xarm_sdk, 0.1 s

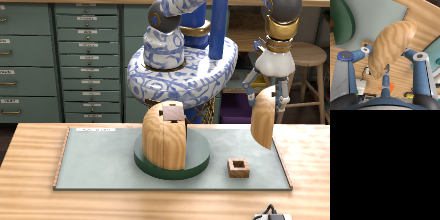R 419 435 172, 0 0 -100, -21 98 0, 51, tips 0 -38 147, 26 18 145, -24 18 145. Camera 1491 591 794, -79 -32 -53, -39 92 3
arm.set_servo_cartesian([419.1, 434.9, 172.2, -179.9, 0.0, -167.8])
arm.set_gripper_position(304)
arm.move_thumb(0.0, -38.4, 146.8)
arm.move_index(26.1, 18.1, 145.2)
arm.move_middle(-24.3, 17.9, 144.9)

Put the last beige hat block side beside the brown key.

arm.set_servo_cartesian([430.0, 409.9, 221.9, -179.2, 0.0, -190.3])
arm.set_gripper_position(215)
arm.move_thumb(0.0, -18.1, 140.5)
arm.move_index(23.1, 3.1, 141.2)
arm.move_middle(-21.3, 2.9, 140.9)
